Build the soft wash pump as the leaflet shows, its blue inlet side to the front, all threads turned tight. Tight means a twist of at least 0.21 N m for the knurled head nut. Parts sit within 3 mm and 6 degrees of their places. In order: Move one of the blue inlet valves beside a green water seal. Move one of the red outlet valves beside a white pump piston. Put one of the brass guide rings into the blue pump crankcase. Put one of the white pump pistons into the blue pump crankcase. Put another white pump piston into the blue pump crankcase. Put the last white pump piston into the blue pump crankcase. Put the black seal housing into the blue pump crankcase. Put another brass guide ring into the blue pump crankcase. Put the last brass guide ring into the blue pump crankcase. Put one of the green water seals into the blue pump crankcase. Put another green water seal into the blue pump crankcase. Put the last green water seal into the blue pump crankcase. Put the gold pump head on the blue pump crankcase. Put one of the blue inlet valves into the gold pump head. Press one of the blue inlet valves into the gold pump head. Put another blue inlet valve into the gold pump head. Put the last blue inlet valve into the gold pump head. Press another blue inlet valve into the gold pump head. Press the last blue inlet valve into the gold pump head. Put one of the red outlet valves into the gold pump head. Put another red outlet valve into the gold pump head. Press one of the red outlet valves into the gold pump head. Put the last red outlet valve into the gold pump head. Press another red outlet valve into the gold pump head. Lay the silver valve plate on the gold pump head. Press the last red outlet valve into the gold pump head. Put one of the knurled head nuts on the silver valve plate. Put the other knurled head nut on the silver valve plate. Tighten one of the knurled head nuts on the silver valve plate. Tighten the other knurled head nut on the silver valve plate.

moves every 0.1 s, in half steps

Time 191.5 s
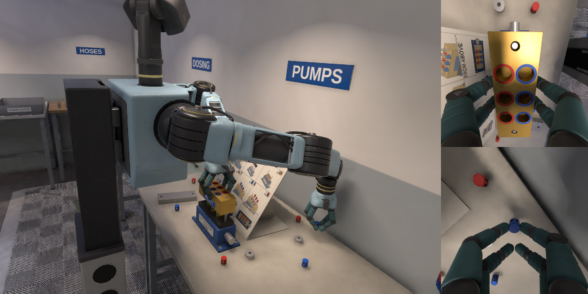C519 R594639455500600500599500483013t519485631i519515631m481508629r481492629e554559396 L502614457500600501413500450049t518533631i519468631m481468631r481533631e481546527

Ri500490497m500498500r500502500 L498522499i498542481m498542481r498458482
Rt500506498i500489496m500498499r500502499 L498522499i498542481m498542481r498458482
Rt500507498m500497499r500503499 L498524499i498542481m498542481r498458482
Rt500506498i500490496m500498499r500502499 L498524499i498542481m498542481r498458482
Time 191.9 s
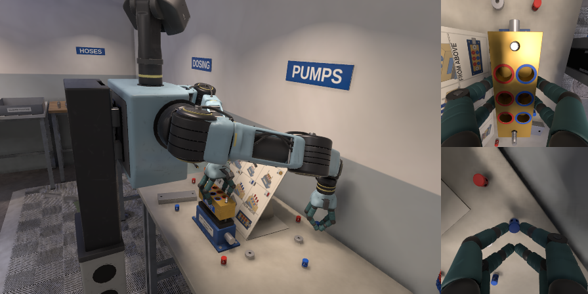C519 R594639455500600500599500483013t519485631i519515631m481507628r481493628e554559396 L502619457500600501413500450049t518533631i519468631m481468631r481533631e482548527

Rm500499500r500501500 L500522500i498542481m498542481r498458482
Ri500491497m500501500r500499500 L498518499i498542481m498542481r498458482
Rt500505499i500492497 L497512501i498542481m498542481r498458482
Rm500501500r500499500 L498506499i498542481m498542481r498458482
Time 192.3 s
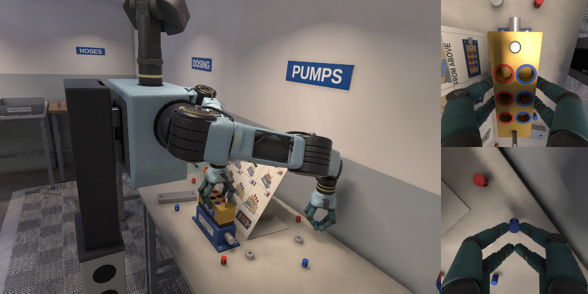C519 R594639455500600500599500483013t519485631i519515631m481508628r481492628e554559396 L502622457500600501413500450049t518533631i519468631m481468631r481533631e482550526

Li498542481m498542481r498458482
Rt500505498i500493497 Li498542481m498542481r498458482
Rt500504499m500501501r500499501 Li498542481m498542481r498458482
Ri500494498m500502501r500498501 Li498542481m498542481r498458482
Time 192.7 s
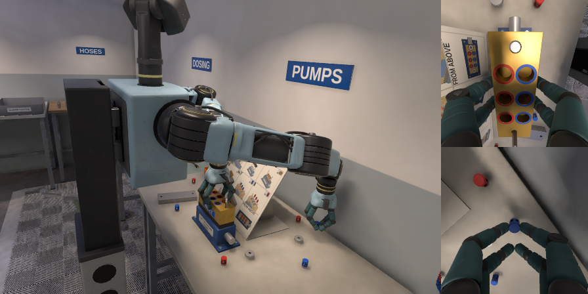C519 R593639455500600500599500483013t519485631i519515631m481508629r481492629e554559396 L502623457500600501413500450049t518533631i519468631m481468631r481533631e482550526

Rt500503499 Li498542481m498542481r498458482
R498488499 L498504499t500486498i499523494m499523494r499477495
R498464499t500503499i500495499m500502501r500498501 Lt501500500i500501500m500501500r500501500
R483436493500498500500 Lt500502500i500498500m500498500r500502500
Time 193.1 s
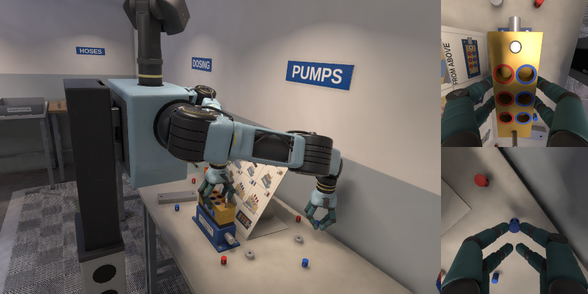C519 R593637455500600500599500483014t519485631i519515631m481510629r481490629e554558395 L502623457500600501413500450050t519534631i519467631m481467631r481534631e482550526

R456412485500494500500i500495498 L498502499t500504500i500496500m500496500r500504500
R430400474500490500500i500495498e516414423 L498490499t500507500i500493500m500493500r500507500
R410396468500488500500t500502499m500501500r500499500 L497470501t500507500i500493500m500492500r500507500
R398402466499486502500i500496499m500502500r500498500 L494446511t500504500i500495500m500495500r500504500
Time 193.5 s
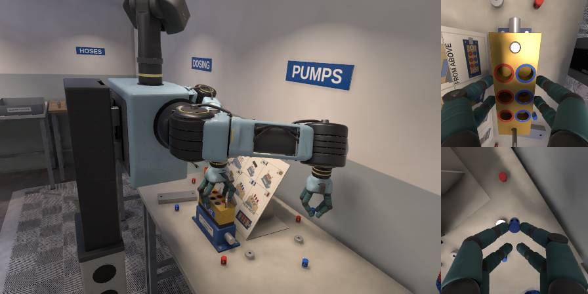C519 R585622451501600501599499488014t519485631i519515631m481511630r481489630e556547384 L502621457500600501413500450063t519540631i519461631m481461631r481540631e482549527

R385410468497486501500 L490426531i500498500m500498500
R378420473497486501500t500504499i500494498m500498499r500502499 L485424558
R371428479499488502500t500507498i500489496m500494498r500506498 L478436588
R365438485499488502500t500508497i500487495m500491497r500509497 L471456609
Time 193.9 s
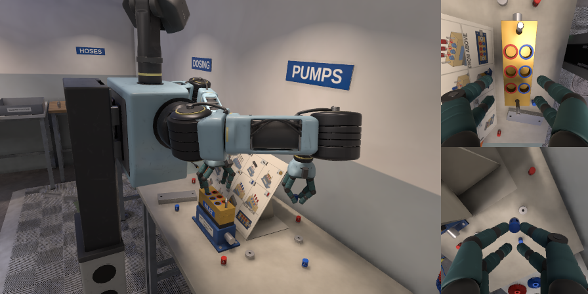C519 R566608447501600501600499495014t519485631i519515631m481510629r481489629e556539373 L500609464500600500413500451066t519542631i519459631m481459631r481541631e475542534

R360450491498486504500m500494497r500506497e491458486 L468472624500500500500
R356462498496486503500t500506498i500489496m500498499r500502499e495458502 L465486629t500488500i500512500m500512500r500488500
R354474501496486503500t500504499i500492497m500501501r500499501e496458520 L463498630i500513500
R352484505497486501500m500502501r500498501 L459508628t500488500i500512500m500512500r500488500
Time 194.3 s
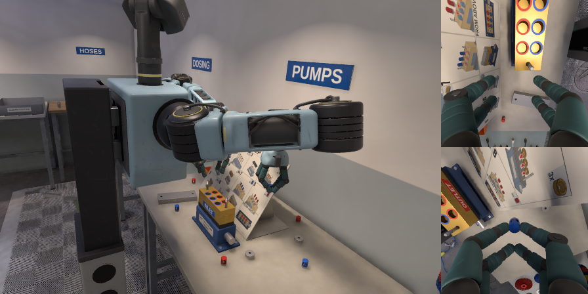C519 R543600446501600501600499503013t519486631i519515631m481507628r481493628e555534372 L495605485501600500413500451051t519533631i519466631m481466631r481534631e453541547

R350494508499486502500t500504499i500493498m500502501r500498501 L455516626t500489500i500512500m500512500r500488500
R350504513499486502500t500503499i500494498m500503501r500497501 L449526620t500495499i500506499m500507499r500493499
R351514516499486502500i500495498m500503501r500497501 L440540613t500485496i500523493m500523493r500477493
R361530514499488502500t500502499i500496498m500503501r500496501 L437552600502500501500t500496499i500505499m500506499r500494499
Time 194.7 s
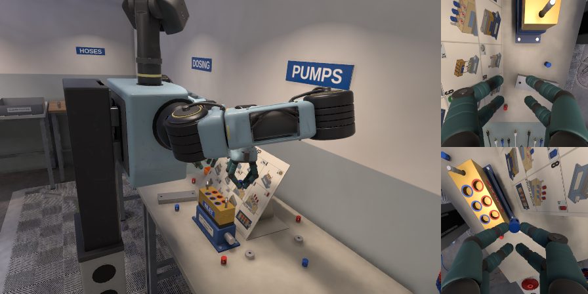C519 R519600448501600500599499511014t519485631i519515631m481510629r481490629e555531383 L488608505501600500413500451028t519523630i519478630m481478630r481522630e429544552

R375548513499488502500i500496499m500503501 L439562585t500486496i500520493m500520493r500479493
R402558509501490503500t500503499i500495498m500501500r500499500 L453562563t500504502i500493503m500493503r500507503
R438560505t500506498i500491497m500496498r500504498 L467556541
R468550501t500508497i500488495m500493497r500508497e490502531 L482542520
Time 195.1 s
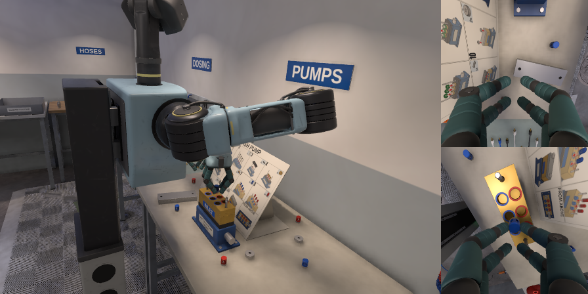C519 R502607450501600500599499517014t519485631i519515631m481511630r481488630e553534399 L479617517500600500413500451018t519519630i519484629m481484629r481516629e413548550

R488532498i500487495m500492497r500508497 L494526508
Rm500495498
Rt500507498i500488496r500502499 L498506499500500500500
Rt500506498i500489496m500499500
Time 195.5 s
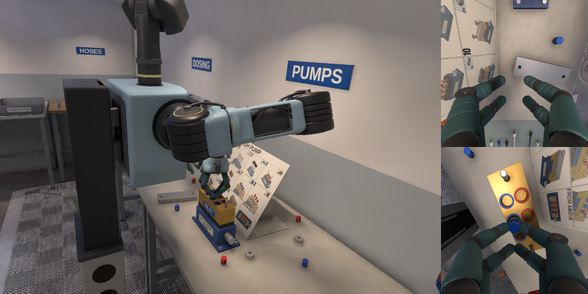C519 R500611450500600500598500517013t519486631i519515631m481506628r481493628e553535401 L478620518500600500413500451027t519522631i519479631m481478631r481521631e412549550

hold
Ri500490497r500501500 L501502498
Rt500505498i500491497m500501500r500500501
Rr500499500 L504502497
